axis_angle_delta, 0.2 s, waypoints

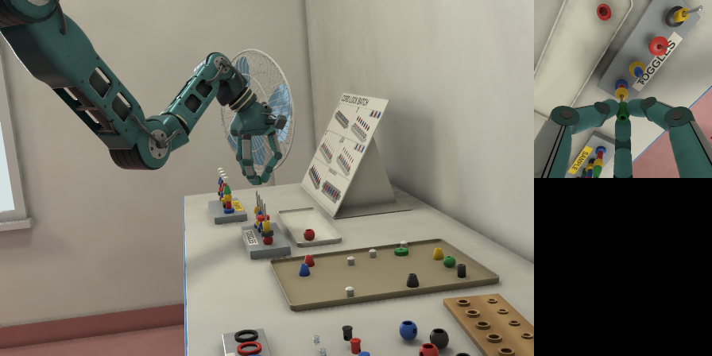R 487 306 915, 0 -1 -100, -100 5 0, 12, tips 0 -14 152, 12 7 152, -12 7 152. Base. Camera 182 -1030 1163, 23 96 -18, 96 -25 -9

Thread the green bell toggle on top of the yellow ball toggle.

position: -0.2 0.9 0.1; rotation: 0.21 -0.22 0.95 0.6; gripper: 0.0; thumb: 0.0 0.9 -0.4; index: -1.1 -0.6 -0.6; middle: 1.0 -0.7 -0.6
base: 0.0 0.0 0.0
